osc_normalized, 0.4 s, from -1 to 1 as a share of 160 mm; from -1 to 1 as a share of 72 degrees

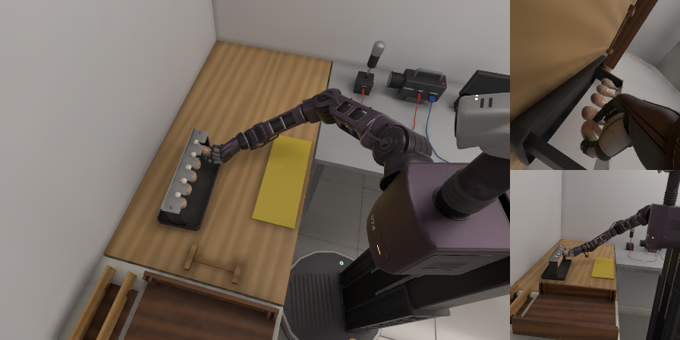R 558 -393 963, 94 -24 -24, 25 97 0, 18, tips 13 19 104, 13 60 105, 6 38 52, -9 36 47, -18 35 42. Base. Camera 401 222 1856, -1 -52 -85, -100 0 1

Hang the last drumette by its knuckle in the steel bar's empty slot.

[0.183, -0.049, -0.053, -0.002, -0.009, 0.002, 0.94, 0.000, 0.000, 0.000, 0.000, 0.000, 0.000, 0.000, 0.000, 0.000, 0.000, 0.000, 0.000, 0.000, 0.000, 0.000, 0.000, 0.000, 0.000]
